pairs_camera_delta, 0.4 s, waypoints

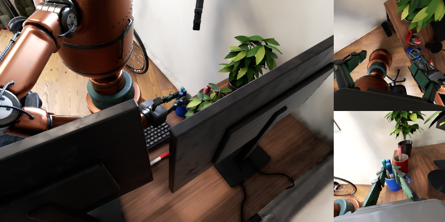R 47 -54 864, 65 -40 65, 74 54 -40, 26. L 123 -366 820, 1 57 82, -17 81 -56, 138. Camera 822, 0 -57 -82

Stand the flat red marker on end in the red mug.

R: position x=-7 y=+5 z=-11 rotation rx=-0.9 ry=-0.3 rz=+0.9 | L: position x=+0 y=+0 z=+0
